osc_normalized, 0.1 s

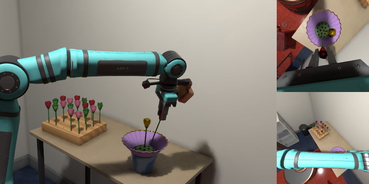R 514 -464 277, 15 14 -98, 76 62 21, 25. Base. Camera -539 -761 735, 88 34 -32, 38 -93 6

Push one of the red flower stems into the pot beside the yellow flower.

[0.002, 0.012, -0.048, 0.005, -0.005, 0.000, 0.58, 0.000, 0.000, 0.000]
